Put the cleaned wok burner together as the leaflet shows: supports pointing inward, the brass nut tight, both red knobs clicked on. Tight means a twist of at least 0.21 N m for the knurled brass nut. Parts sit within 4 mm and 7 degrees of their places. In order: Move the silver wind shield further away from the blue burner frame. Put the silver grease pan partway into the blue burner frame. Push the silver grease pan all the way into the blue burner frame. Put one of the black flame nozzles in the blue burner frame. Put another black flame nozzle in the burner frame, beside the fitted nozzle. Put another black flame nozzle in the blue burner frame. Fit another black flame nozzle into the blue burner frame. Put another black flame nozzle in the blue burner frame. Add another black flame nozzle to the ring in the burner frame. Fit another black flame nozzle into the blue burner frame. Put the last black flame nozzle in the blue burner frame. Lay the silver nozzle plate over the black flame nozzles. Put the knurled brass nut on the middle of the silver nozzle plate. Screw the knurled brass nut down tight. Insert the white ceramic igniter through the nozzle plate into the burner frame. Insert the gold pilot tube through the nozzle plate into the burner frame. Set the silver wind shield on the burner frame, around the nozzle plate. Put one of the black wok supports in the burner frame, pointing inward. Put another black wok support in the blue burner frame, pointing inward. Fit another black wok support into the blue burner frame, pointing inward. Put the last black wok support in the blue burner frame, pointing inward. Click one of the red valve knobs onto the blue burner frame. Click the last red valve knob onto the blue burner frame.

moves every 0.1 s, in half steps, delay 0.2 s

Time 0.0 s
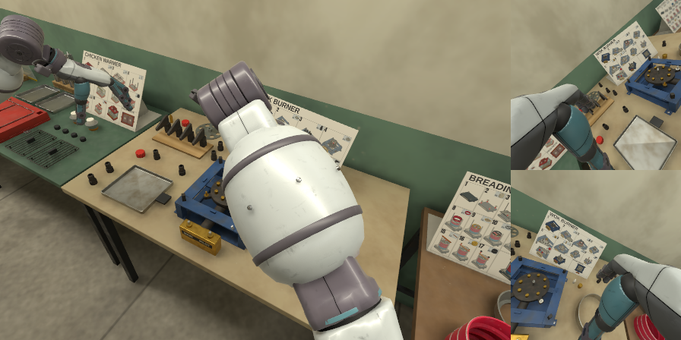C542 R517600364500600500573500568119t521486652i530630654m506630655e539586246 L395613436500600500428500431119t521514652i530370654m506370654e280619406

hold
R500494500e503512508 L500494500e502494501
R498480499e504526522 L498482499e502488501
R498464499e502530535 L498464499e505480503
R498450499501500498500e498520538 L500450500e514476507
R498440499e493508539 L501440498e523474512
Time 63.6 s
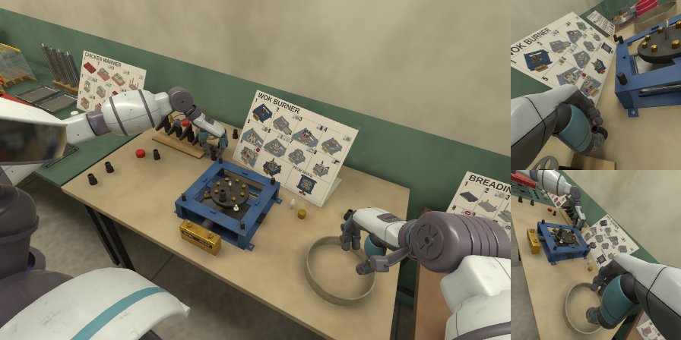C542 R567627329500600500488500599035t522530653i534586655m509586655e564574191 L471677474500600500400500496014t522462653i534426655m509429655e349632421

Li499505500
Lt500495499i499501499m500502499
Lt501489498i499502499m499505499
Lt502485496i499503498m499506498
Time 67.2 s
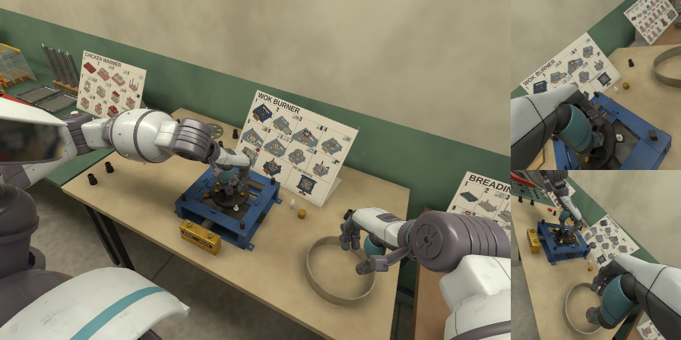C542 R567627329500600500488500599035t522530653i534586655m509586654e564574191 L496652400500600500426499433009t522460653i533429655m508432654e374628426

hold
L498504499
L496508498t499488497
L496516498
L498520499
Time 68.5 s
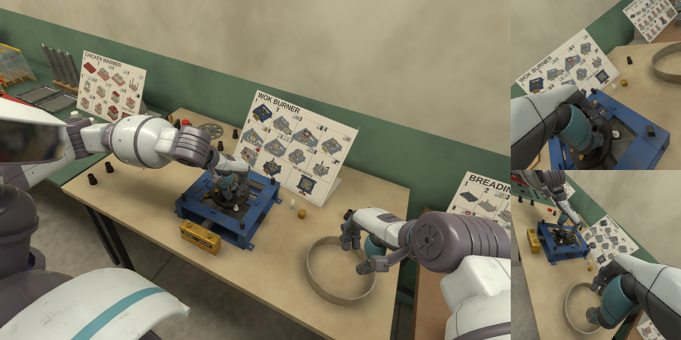C542 R567627329500600500488500599035t522530653i534586655m509586655e564574191 L495657399500600499426499433009t521460653i533429655m508432654e372631425

Lt500501500i500499500m500499500
hold
Lt500500499i500499499m500499499
Lt500501500i500499500m500499500
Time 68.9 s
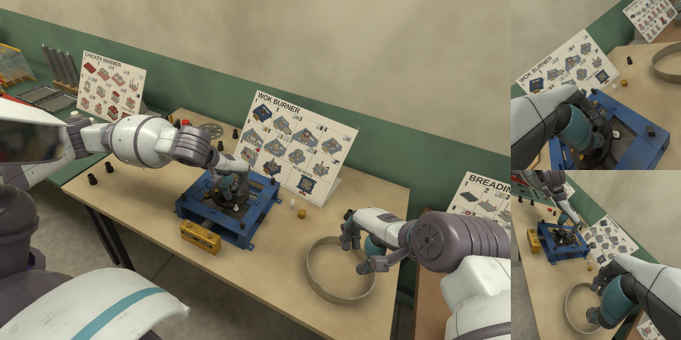C542 R567627329500600500488500599035t522530653i534586655m509586655e564574191 L495657399500600499426499433012t521462654i534428655m509430655e372631425

Lt500504500i499494500m500494500
L500496500t500509500i499489500m500486500
L500482500t500509500i500488500m500486500
L499468506t500505500i501493500
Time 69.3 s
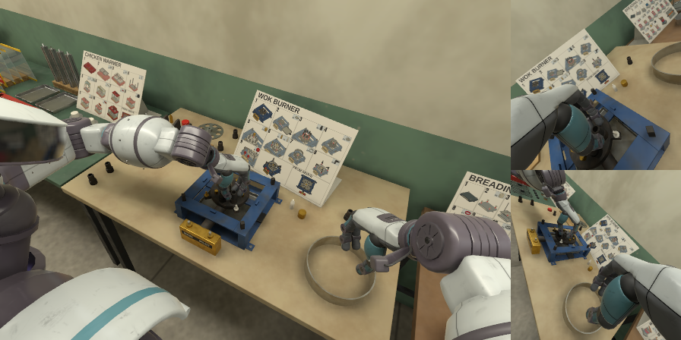C542 R567627329500600500488500599035t522530653i534586655m509586654e564574191 L495657399500600499426499433019t521465653i533424655m509426654e372631425

L493458530500506500500t501500500
L487460559500512500500t500498500e461462509
L482470587500518500500t500498500
L477486605500520500500
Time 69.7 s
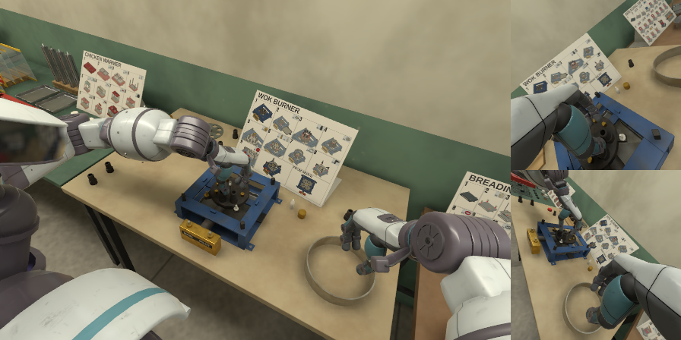C542 R567627328500600500488500599035t522530653i534586655m509586654e564574191 L495650403500600499424500435035t521471653i534415655m509415654e372628426

L475498613500522500500
L476500616500524500500
L477502614500524500500
L477502614500522500500
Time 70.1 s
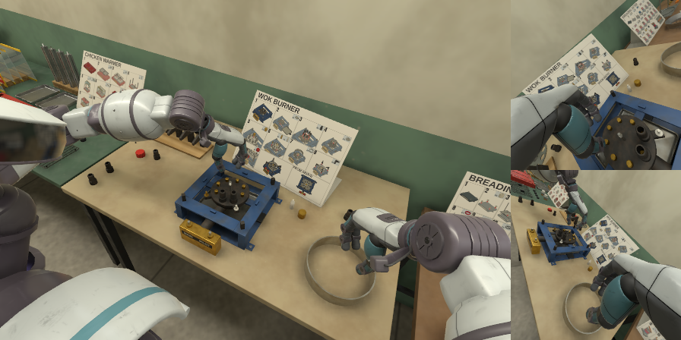C542 R567627329500600500488500599035t522530653i534586655m509586655e564574191 L490647423499600500416499446034t521469653i534415655m509414654e360622426

L475502613500522500500e470486498
L475502613501524498500e478486500
L475506613501524498500e488490501
L476514611501522498500
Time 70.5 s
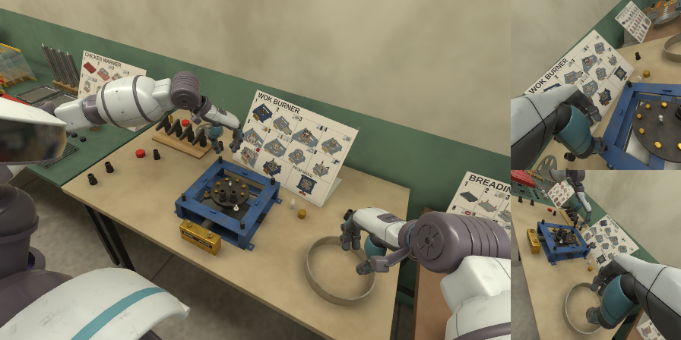C542 R567627329500600500488500599035t522530653i534586655m509586655e564574191 L485647446499600499408499461034t521469653i534415655m509414654e353620426

L478524608500522500500
L478540603500522500500
L479554597500524500500
L481564589501522498500
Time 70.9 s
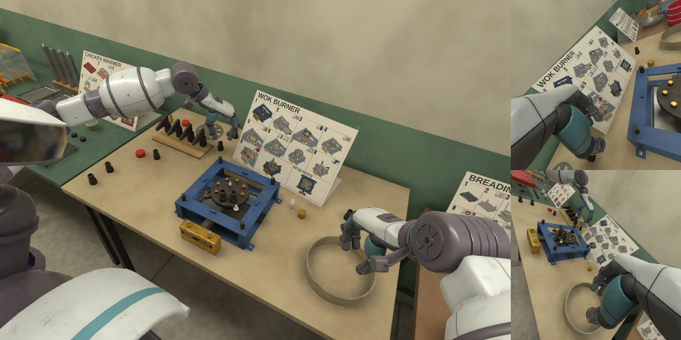C542 R567627329500600500488500599035t522530653i534586655m509586654e564574191 L481651468500600499403499477034t521469653i534415655m509414654e352619426

L485564576502520501500
L486558562502516501500
L492544541502510501500
L494536524
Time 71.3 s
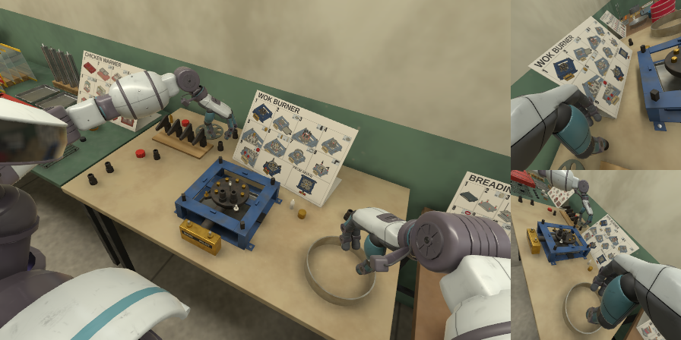C542 R567627329500600500488500599035t522530653i534586655m509586654e564574191 L477663486500600499400500492034t521469653i534415655m509414654e358623426

L499520511503502499500
hold
hold
hold
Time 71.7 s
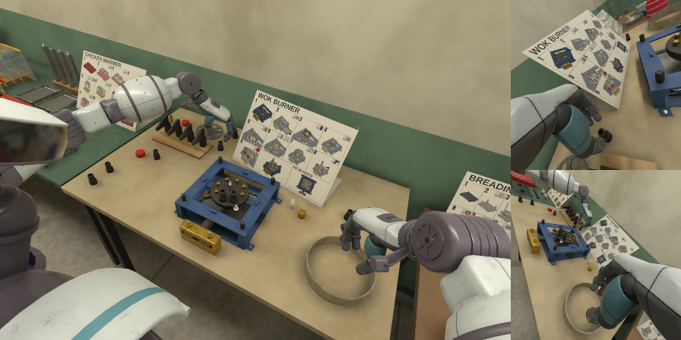C542 R567627329500600500488500599035t522530653i534586655m509586655e564574191 L476669490500600499400500495034t521469653i534415655m509414654e362626425

L503510499t500496500i500504500m501503500e500496500
L505520498t500495500i500505500m501504500
L504528497t500495500i500505500m500505500
L501534498t500496500i500505500m500505500
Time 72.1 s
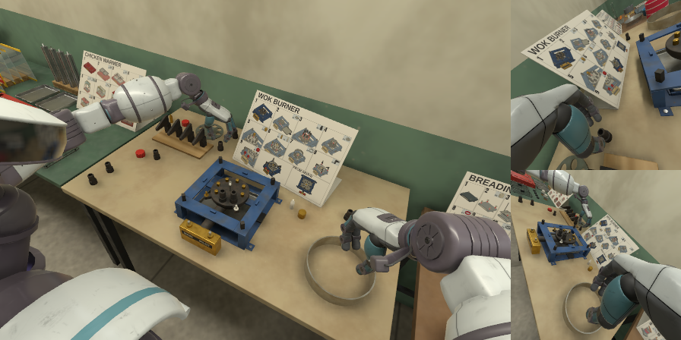C542 R567627329500600500488500599035t522530653i534586655m509586654e564574191 L476670490500600500400500495030t521467653i534417655m509416654e362626425

L500528500t500496500i500505500m500505500
L500520500t500496500i500505500m500505500
L500510500t500495500i500506500m500505500
Lt500495500i500506500m500505500
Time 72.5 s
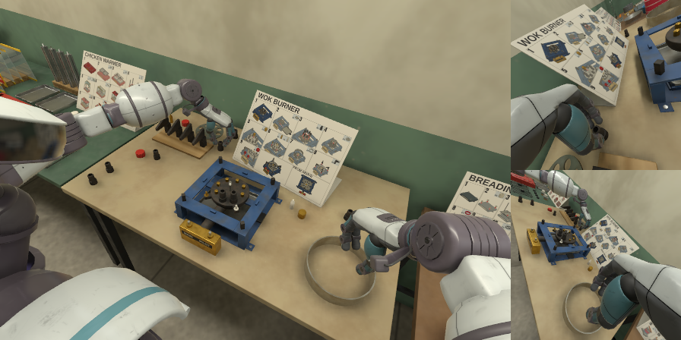C542 R567627329500600500488500599035t522530653i534586655m509586655e564574191 L477676490500600500400500495019t521462653i534424655m509422654e363628425

Lt500498500i500506500m500505500
Li499502500m500501500
Lt500493498i499503499m500502499
Lt501487496i498505498m499504498
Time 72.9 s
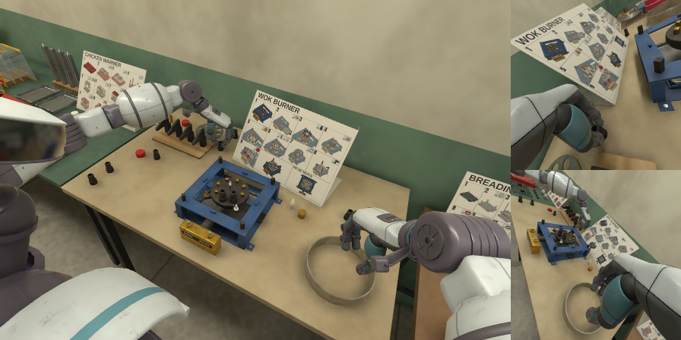C542 R567627329500600500488500599035t522530653i534586655m509586655e564574191 L477676490500600500400500495012t521460654i535429655m509427655e363629424

Lt502484495i499507497m499506497
hold
Li498508497m500507497
Lt501486496
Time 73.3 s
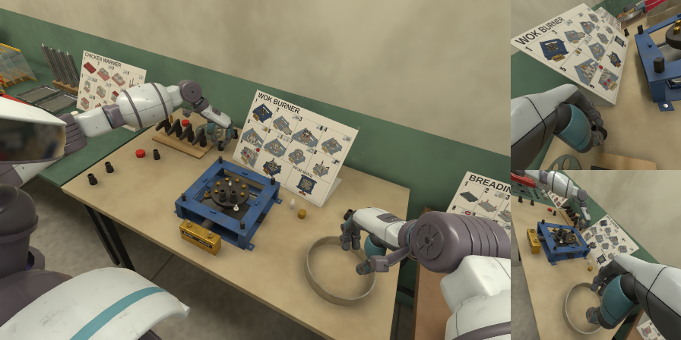C542 R567627329500600500488500599035t522530653i534586655m509586655e564574191 L477677490500600500400500495009t522457653i534429655m509427654e363629424

hold
hold
L502484492
L505466482499502502500
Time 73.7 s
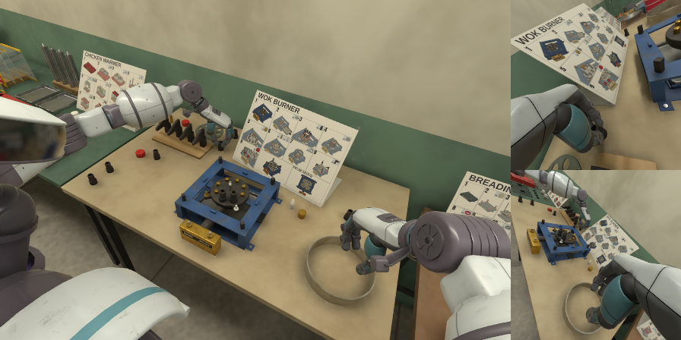C542 R567627329500600500488500599035t522530653i534586655m509586655e564574191 L477677490500600500400500495009t522457653i534429655m509427654e363629424

L512446464502512501500
L518436444500524500500
L523428426500534500500e504474509
L526424416497538501500e511472510
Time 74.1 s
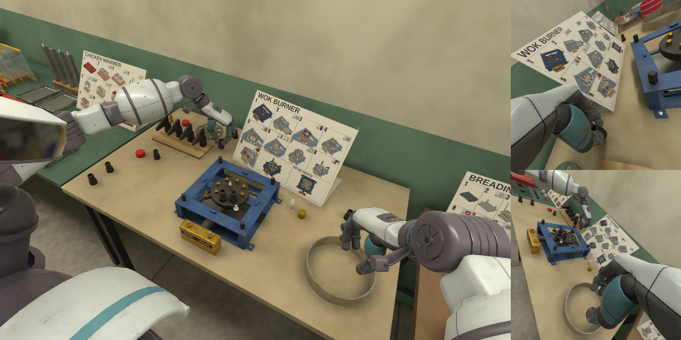C542 R567627329500600500488500599035t522530653i534586655m509586655e564574191 L478670485500600500400500501009t522457653i533430655m509427654e362627425

L529430409499540502500e518476509
L533438402497540501500e523484508
L534454396497540501500e525492504
L535466390497540501500e528498503
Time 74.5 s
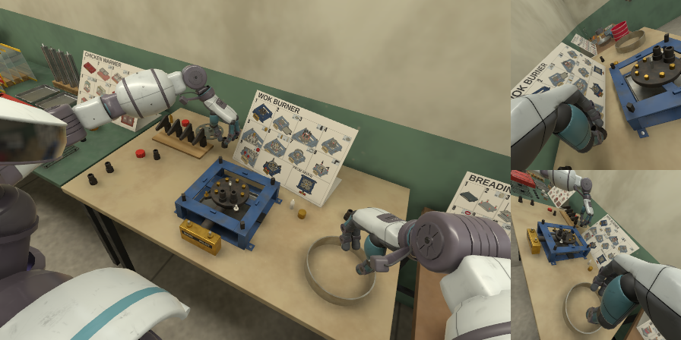C542 R567627329500600500488500599035t522530653i534586655m509586655e564574191 L483655468500600501404499526009t522457653i533430655m509427654e363622427

L537480386497540501500e533504501
L536490383497540501500e538510500
L536498383497540501500e541510499
L536500383497540501500e547510497
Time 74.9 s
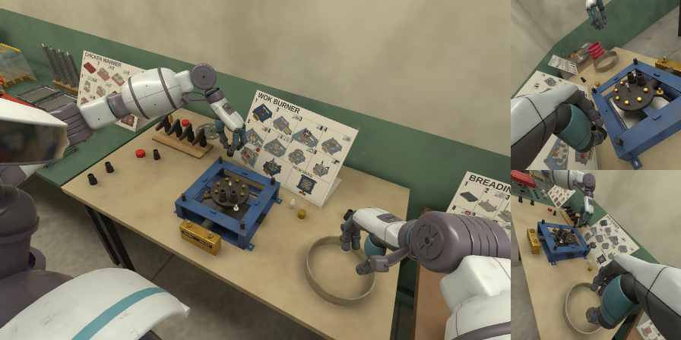C542 R567627329500600500488500599035t522530653i534586655m509586654e564574191 L490649446500600501414499551008t522457653i533430655m509427654e368621427

L538500384497540501500e551510497
L538498384497538501500e556510496
L534500396497534501500e556510496
L527502413497530501500t500486496i499506498m500508497e546510495
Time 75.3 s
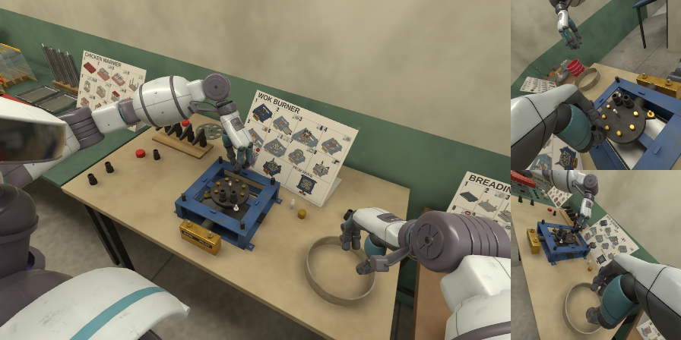C542 R567627329500600500488500599035t522530653i534586655m509586654e564574191 L497649423500600500432499573008t522457653i533430655m509427654e377623427

L519510438497520501500
L512512459498510499500
L506508480
hold
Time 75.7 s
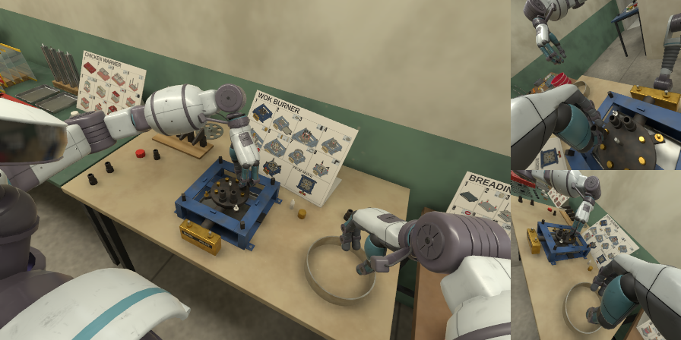C542 R567627329500600500488500599035t522530653i534586655m509586655e564574191 L502651407499600500445500584009t522457653i534430655m509427655e386625426

hold
hold
L496504498
L493508496499502502500
L493516496
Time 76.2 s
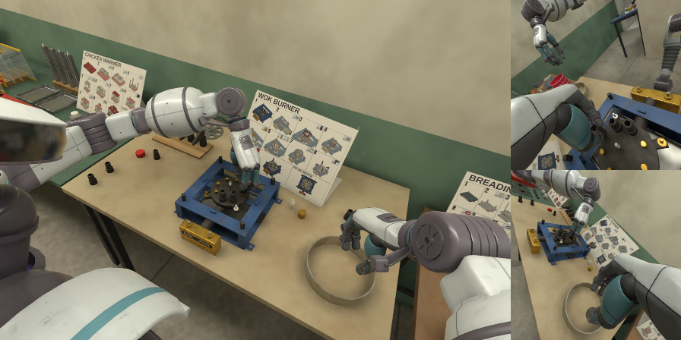C542 R567627329500600500488500599035t522530653i534586655m509586654e564574191 L503651405500600499446500584009t522457653i534430655m509427655e387626426

L496522498
L500524500
L500518500
L500508500
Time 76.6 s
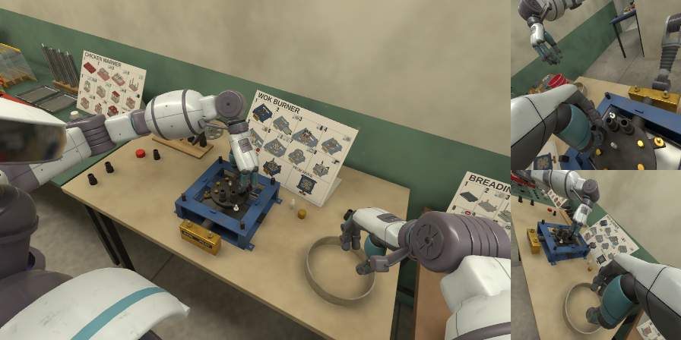C542 R567627329500600500488500599035t522530653i534586655m509586655e564574191 L502654405499600499447500585009t522457653i534430655m509427655e386628425

hold
hold
R507500517500498500500t500501500i500499500m500499500 Lt500490497i499504499m499506497
R516500535 Lt500497499i500501499m500502499
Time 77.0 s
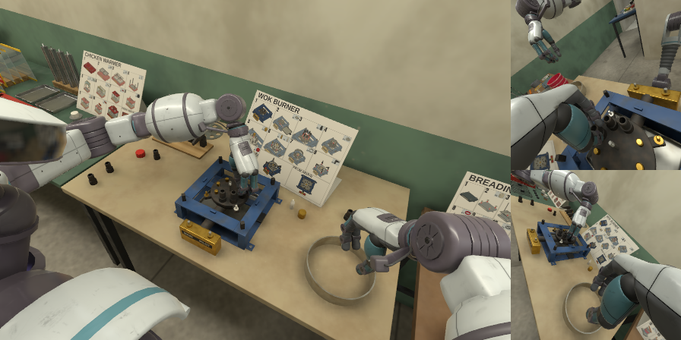C542 R567627329500600500488500599035t522530653i534586655m509586655e564574191 L502656405499600499447500585009t522457653i534430655m509427655e386629425

R527502561500496500500 Lt500501500i500499500m500499500
R534502577500496500500
R540500593500494500500 Li500499500m500499500
R544500602500494500500 Lt500501500i500499500m500499500
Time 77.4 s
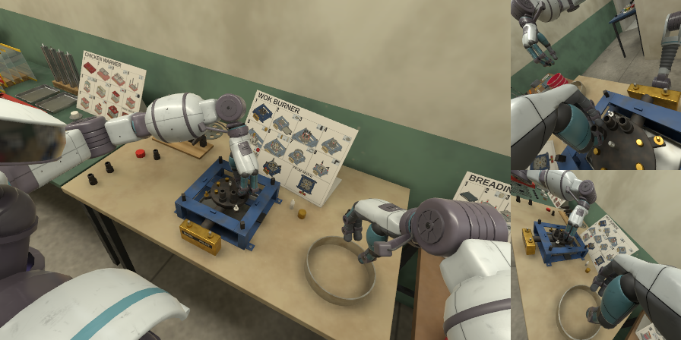C542 R571627337500600500486500599034t522531653i534585655m509585654e569578197 L502656405499600499447500585011t522459653i534429655m509426655e386629425

R544506606500494500500 Lt500503500i500497500m500497500
R545514605501494498500 L500496500t500507500i500491500m500493500
R542528601501494498500e531558609 L500482500t500509500i500488500m500491500
R540542595501494498500 L500462500501498498500t500509500i500489500m500492500
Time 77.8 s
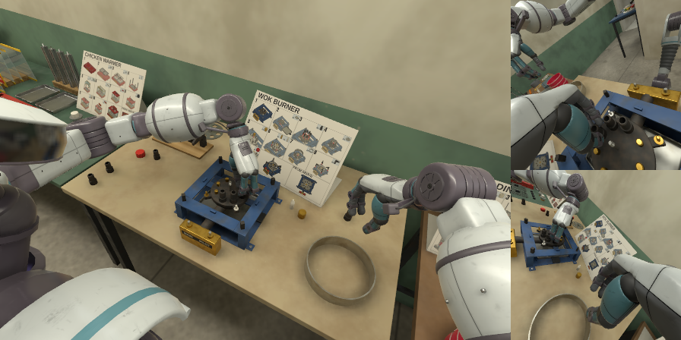C542 R579628357499600500482500598034t522531653i534585655m509585654e581593219 L502656405499600499447500585016t521461653i534426655m509423655e386629425

R537558589502494496500 L500438500501492498500t500505500
R534572581502494496500 L497420501500484500500e491460513
R533580576501496498500 L489404503500474500500e480450517
R532584573501496498500 L477400506500468500500e465450516
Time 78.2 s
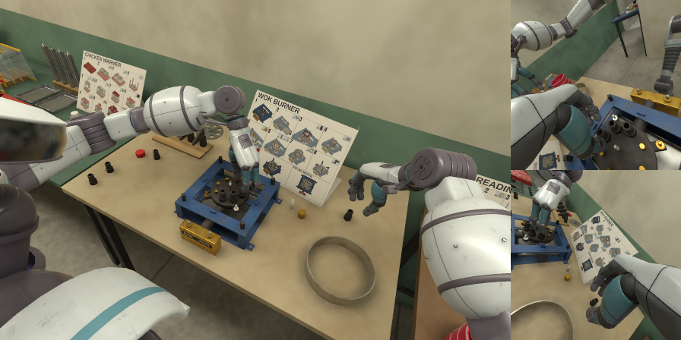C542 R587637376499600500477500597034t522531653i534585655m509585654e586604240 L502647405499600499444500583036t521470653i534414655m509414655e386626426

R531586570501494498500 L444418512498466499500e431464511
R529584569502494496500 L415444516498468499500e398476505
R527576561502494496500 L393472523498468499500e373490497
R521566551 L389488523498466499500e367496487
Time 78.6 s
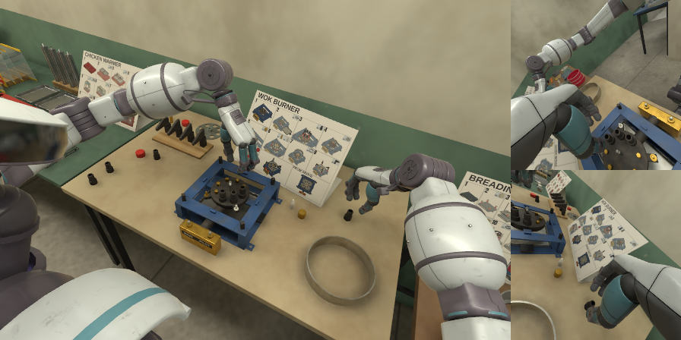C542 R594654391498600500473500596034t522531653i534585655m509585654e586614255 L495630406499600499427500568036t521470653i534414655m509414655e379617429

R515552532501498498500 L387498522500466500500e364498479
R510540519 L388500520500468500500e364494472
R505522507 L386500520500468500500e366488464
L387500522497468501500e363484456
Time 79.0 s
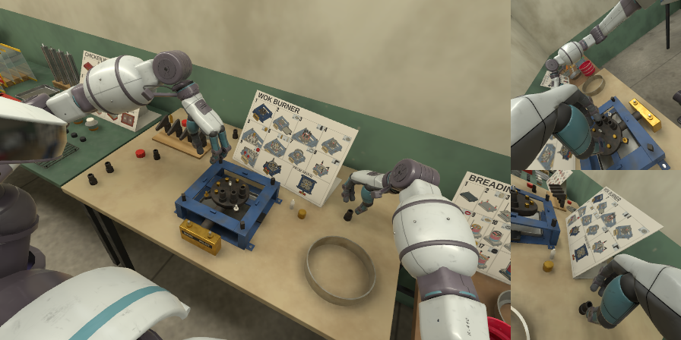C542 R598667400499600500471500596034t522531653i534585655m509585654e585621267 L472627411500600500413500550036t521470653i534414655m509414655e352615427

L387500522497466501500
L387500522500466500500
L387500522500468500500
L387500522499468502500
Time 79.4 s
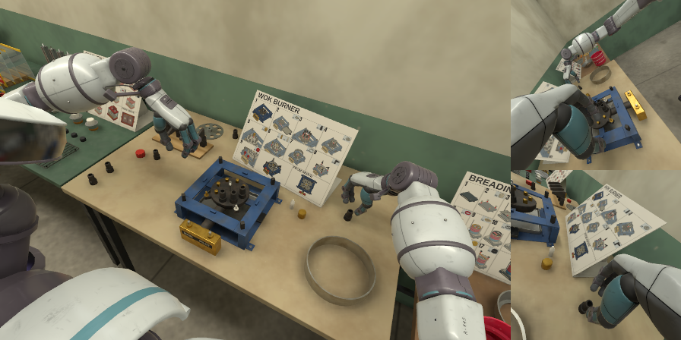C542 R598668401500600500471500596034t522531653i534585655m509585654e584622267 L450627415500600499404501528036t521470653i534414655m509414655e325612418

L387502522499468502500
L387502522499466502500e383444408
L387500522500468500500
L387500522500468500500
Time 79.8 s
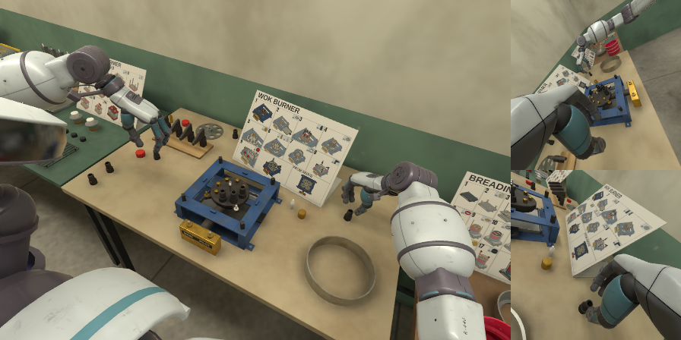C542 R598668401500600500471500596034t522531653i534585655m509585654e584622267 L427627419500600499400500505036t521470653i534414655m509414655e299606403

L388502520500468500500
L387500522499466502500
L388500520499466502500
L388500520501468503500
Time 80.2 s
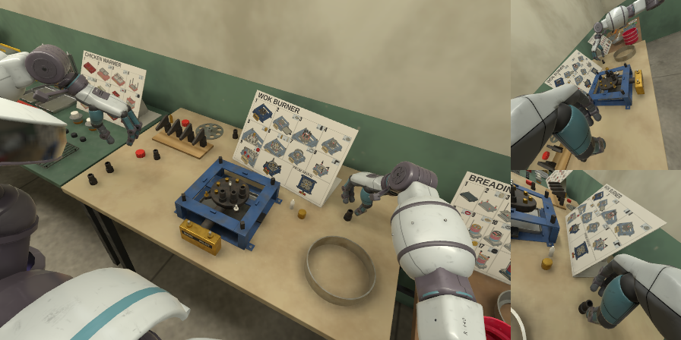C542 R598668400500600500471500596034t522531653i534585655m509585654e584622267 L404628423501600499402501482036t521470653i534414655m509414655e278592381

L400500518502472501500e456442398
L416500515500474500500
L437500512500480500500
L454500510499486502500
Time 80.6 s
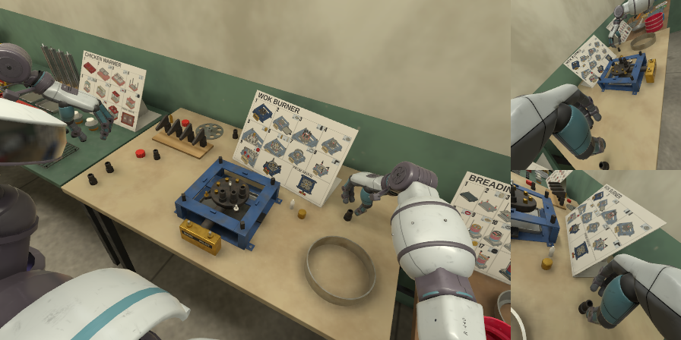C542 R598668400500600500471500596034t522531653i534585655m509585654e584622267 L383627427500600500408500461036t521470653i534414655m509414655e266578359

L475502505
hold
hold
hold
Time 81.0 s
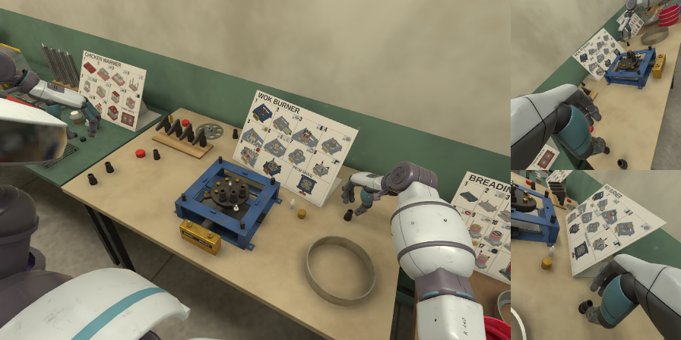C542 R598668400500600500471500596034t522531653i534585655m509585654e584622267 L375627428500600499411500454036t521470653i534414655m509414655e263573349

R500510500t500504500i500497500m500497500
R498520499t500505500i500495500m500495500
R498532499t500505500i500495500m500495500
R500534500t500504500i500495500m500495500
R500532500t500504500i500495500m500495500
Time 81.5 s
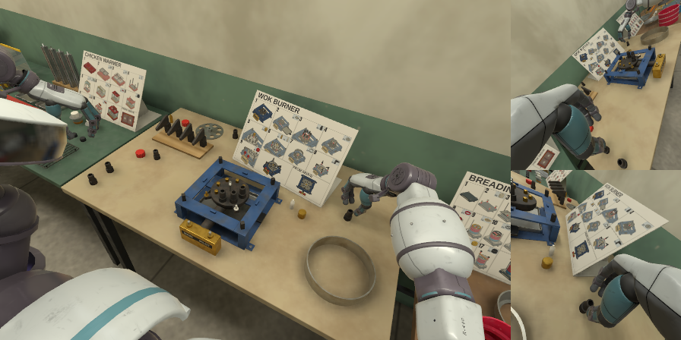C542 R598670400500600500471500596028t522534653i534582655m509583655e584623267 L375627428500600499411500454036t521470653i534414655m509414655e263573349

R500524500t500504500i500495500m500495500
Rt499504500i500495500m500495500
R500504500t499505500i500495500m500495500
Rt499500500i500495500m500495500
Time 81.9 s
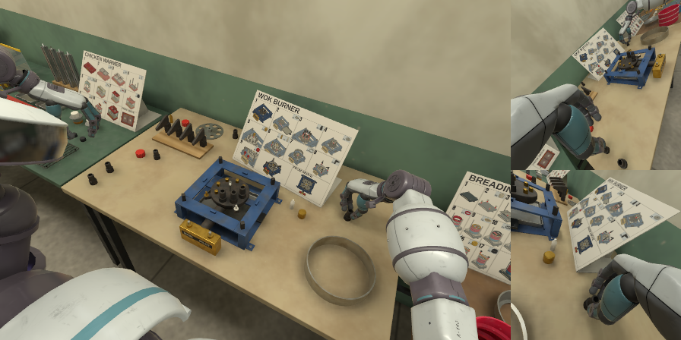C542 R598677400500600500471500596017t522539653i534576655m509576655e584625267 L375627429500600499411500454036t521470653i534414655m509414655e263573349

Rt500502500i500499500m500499500
Rt501507498i499497499m500498499
Rt502514496i499496498m500496497
Rt502516495i498494497m500494497
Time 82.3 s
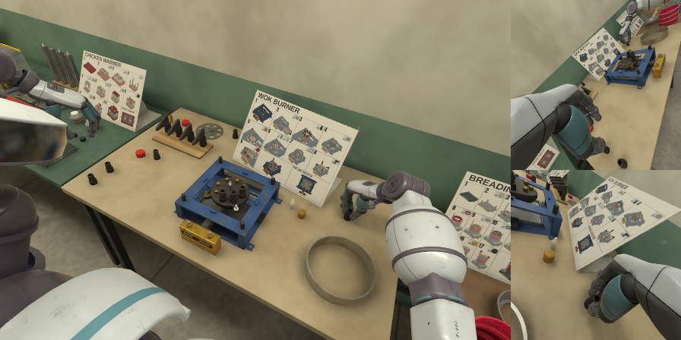C542 R598677400500600500471500596012t521539654i534572655m509572655e584625267 L375627428500600499411500454036t521470653i534414655m509414655e263573349

Ri499493497
Ri498492498m499493498
Rm499493497
hold
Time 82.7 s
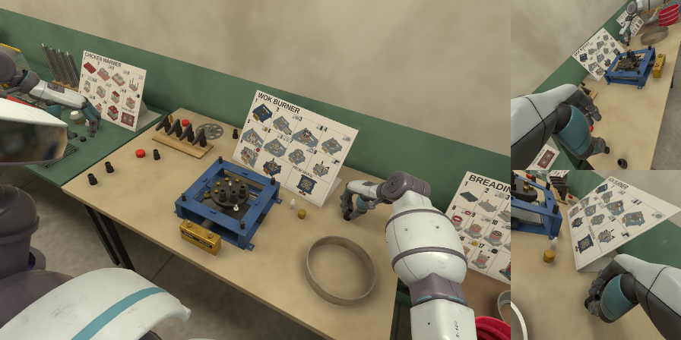C542 R598677400500600500471500596009t522543653i534573654m509572654e584625267 L375627429500600499411500454036t521470653i534414655m509414655e263573349

hold
R495484502
R485468503500498500500
R465450507500492500500e505480503
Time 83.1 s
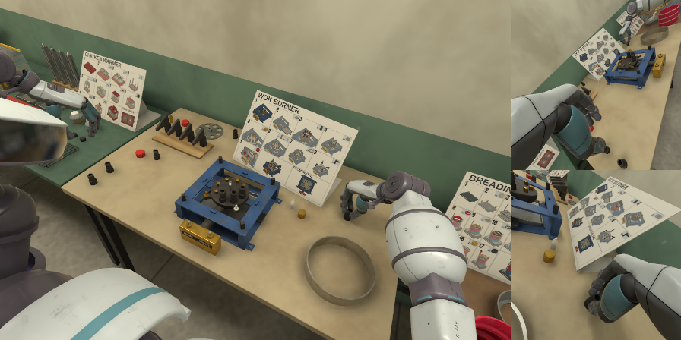C542 R598677400500600500471500596009t522543653i533573655m508571654e584625267 L375627429500600499411500454036t521470653i534414655m509414655e263573349

R446442508500484500500
R429432510500478500500
R418430511500474500500
R410434512499474502500
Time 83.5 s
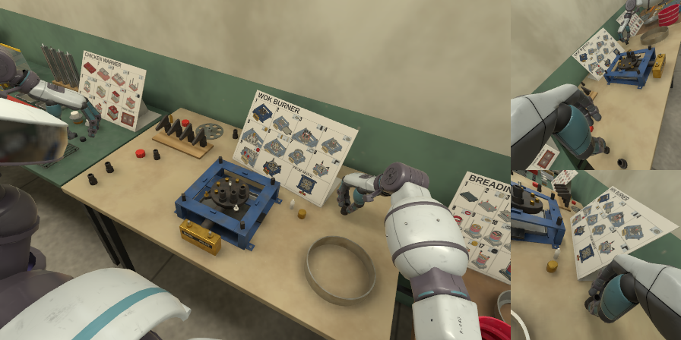C542 R592668402500600500466500594009t522543653i533573655m508571654e584622268 L375627428500600499411499454036t521470653i534414655m509414655e263573349

R408440513499474502500
R402452514499474502500t500514496i499491497m500495498e499490533
R396462513500474500500
R393476514499474502500
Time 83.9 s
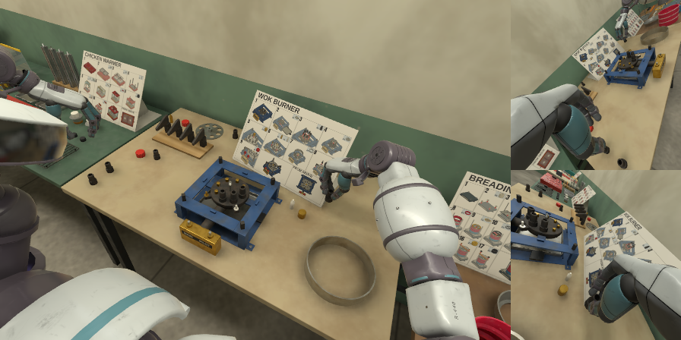C542 R574656404500600500450500587009t522543653i533573655m508571654e584621273 L375627429500600499411499454036t521470653i534414655m509414655e263573349

R389488514499474502500
R391496515499474502500
R389498514500474500500e487510552
R391498515499474502500e485508555
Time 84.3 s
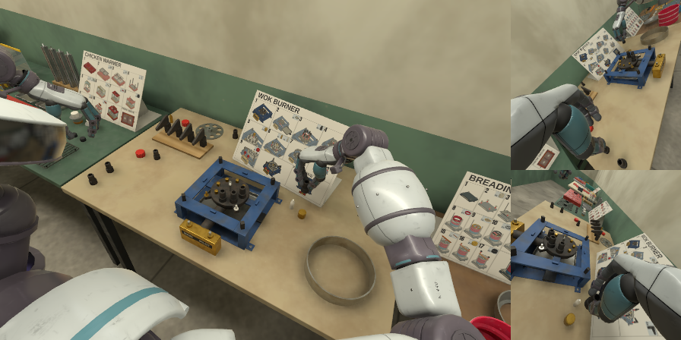C542 R553650407500600500435500576009t521543653i534572655m509571654e583621281 L375627428500600499411499454036t521470653i534414655m509414655e263573349

R389498514499474502500e483510559
R389500514499474502500e479514561
R391500515500474500500e477514562
R402500514500476500500e476512560
